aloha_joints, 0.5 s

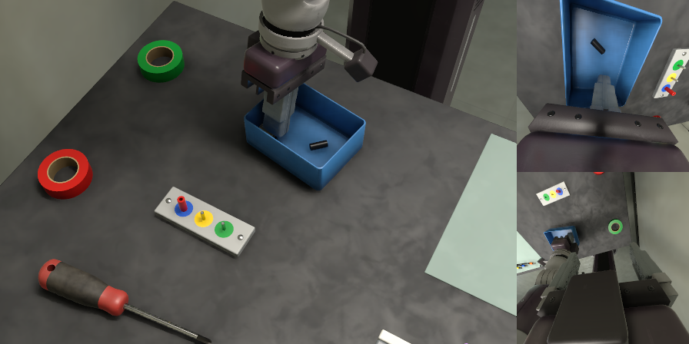R joints -17 11 34 97 0 37 17, 406 -83 279, 0 0 -100, 0 -100 0, 94. L joints -24 53 37 96 13 -18 -83, 374 68 23, 21 -1 -98, 98 -7 21, 0. Torso joints 881. Camera 743 363 632, -41 -37 -84, -61 79 -5
[-0.418, 0.927, 0.643, 1.679, 0.235, -0.314, -1.452, 0.00, -0.299, 0.200, 0.589, 1.702, 0.000, 0.652, 0.298, 1.00, 0.881]

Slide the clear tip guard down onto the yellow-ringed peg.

[-0.435, 0.883, 0.672, 1.731, 0.222, -0.346, -1.421, 0.00, -0.299, 0.199, 0.589, 1.702, 0.000, 0.652, 0.299, 1.00, 0.881]
